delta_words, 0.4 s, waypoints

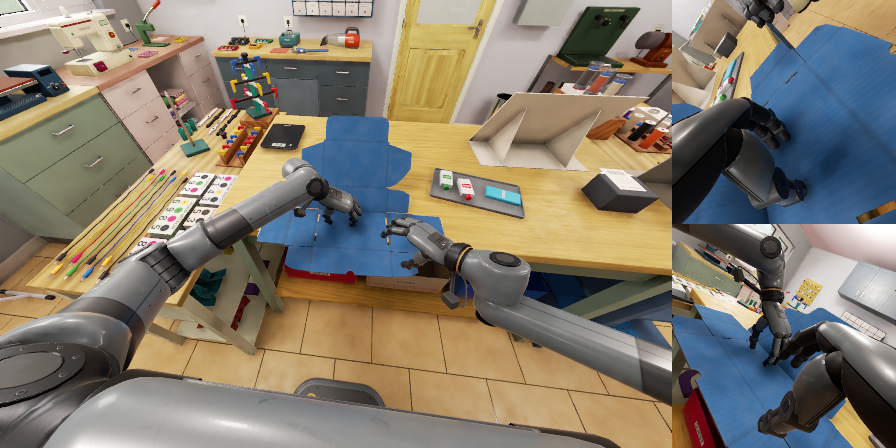R 153 472 314, -36 87 35, -47 -49 73, 72, tips 17 3 124, 28 91 124, 6 91 124, -17 91 121. L 16 542 466, 2 99 16, -100 2 2, 52, tips 18 -12 123, 27 -81 124, 6 -81 125, -16 -81 121. Base. Head 7 50. Camera 562, 0 77 64, 100 0 0

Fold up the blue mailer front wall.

R left 55 down 43 near 29 tipaway 14 tipleft 3t500500500i500500500m500500500r500500500 L left 2 down 15 near 1 tipnear 7 ccw 1 tipleft 1 open 2t506501501i500499500m500500500r500500500 B500500500
